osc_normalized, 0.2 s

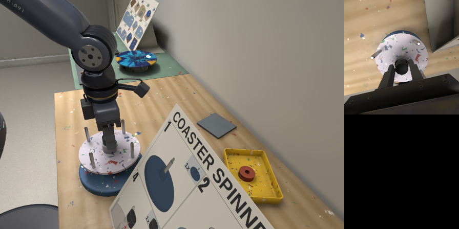R 445 -140 115, 0 0 -100, 0 -100 0, 37. Base. Camera 408 -563 496, 34 72 -60, 92 -39 6

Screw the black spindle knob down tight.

[-0.003, 0.002, -0.003, 0.001, 0.000, 0.661, 0.34, 0.000, 0.000, 0.000]
